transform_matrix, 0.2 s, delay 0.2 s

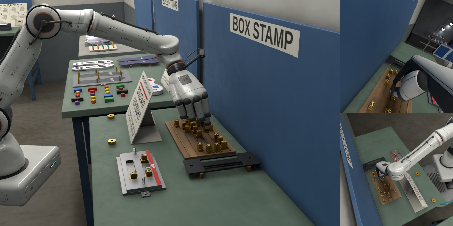R 731 164 73, 26 4 -97, 38 -92 6, 2, tips 21 49 177, 23 82 179, 9 62 97, -14 57 87, -30 57 78. Base. Camera 810 -1025 563, -15 92 -35, 99 15 -4
matrix: 0.889 0.381 0.255 0.731 0.382 -0.923 0.045 0.164 0.253 0.058 -0.966 0.073; gripper: 0.002; thumb: 0.021 0.049 0.177; index: 0.023 0.082 0.179; middle: 0.009 0.062 0.097; ring: -0.014 0.057 0.087; little: -0.030 0.057 0.078
base: 0.000 0.000 0.000

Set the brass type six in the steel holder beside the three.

matrix: 0.650 0.753 0.099 0.685 0.747 -0.657 0.097 0.091 0.138 0.011 -0.990 0.080; gripper: 0.000; thumb: 0.022 0.055 0.176; index: 0.024 0.076 0.177; middle: 0.009 0.062 0.095; ring: -0.014 0.059 0.084; little: -0.030 0.057 0.076
